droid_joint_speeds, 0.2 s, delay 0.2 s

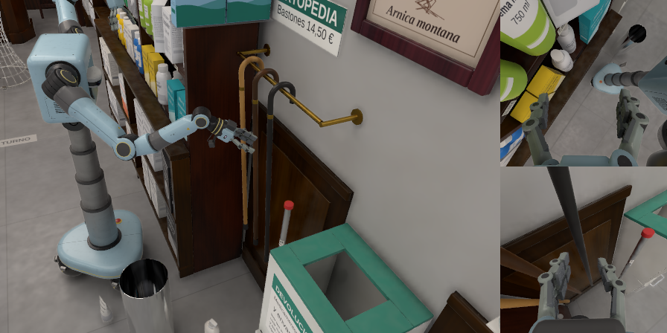R joints 46 31 75 23 -62 12, 723 -517 1216, 84 -17 -51, -28 -95 -14, 49. L joints 43 111 128 -45 90 -6, 260 341 1407, 26 -26 -93, -71 -70 0, 104. Torso joints 571. Camera 361 -1724 2070, 23 76 -61, 97 -24 7

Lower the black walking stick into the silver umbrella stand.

[0.45, -0.19, -0.96, -0.02, 0.50, -0.33, 0.58, 0.01, 0.01, 0.01, 0.01, 0.00, 0.01, 0.00, 0.000]
